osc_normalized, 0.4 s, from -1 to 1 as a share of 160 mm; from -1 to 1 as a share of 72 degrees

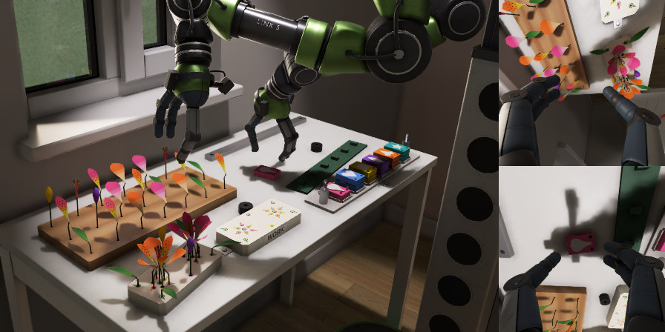R 393 50 68, -1 -1 -100, -99 -16 1, 63, tips 0 -41 146, 12 40 146, -12 40 146. L 317 422 221, 24 14 -96, -92 35 -18, 64, tips 0 41 146, 12 -40 147, -12 -40 147. Base. Camera -373 1028 608, 59 -69 -43, -75 -66 4

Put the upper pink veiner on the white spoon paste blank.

[0.005, 0.002, -0.013, -0.001, 0.004, 0.014, -0.01, 0.000, 0.000, 0.000, 0.000, 0.000, 0.000, 0.000, 0.000, 0.000, 0.000, 0.000, 0.000, 0.000, 0.000, 0.000, -0.02, 0.000, 0.000, 0.000, 0.000, 0.000, 0.000, 0.000, 0.000, 0.000, 0.000, 0.000, 0.000]
